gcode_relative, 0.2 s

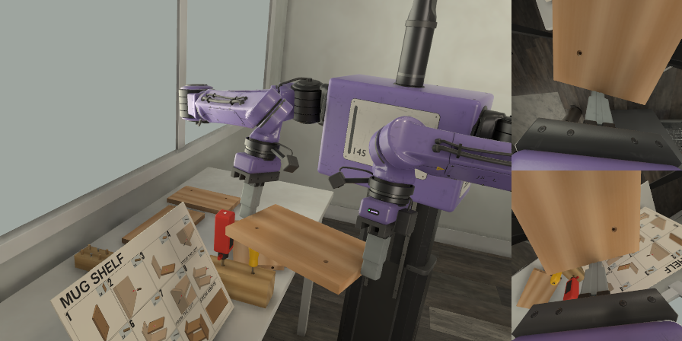R 423 -162 1083, 17 -4 -99, 98 -8 17, 0. L 444 115 1083, 17 2 -99, -98 7 -16, 0. Base. Camera 1053 300 1458, -77 -55 -34, -60 80 7

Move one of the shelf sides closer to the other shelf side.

T1 G91 G1 X0.4 Y-0.5 Z-0.6
T2 G91 G1 X-0.1 Y-0.4 Z-0.1
M100 (base) -55.0 1.5 -3.5
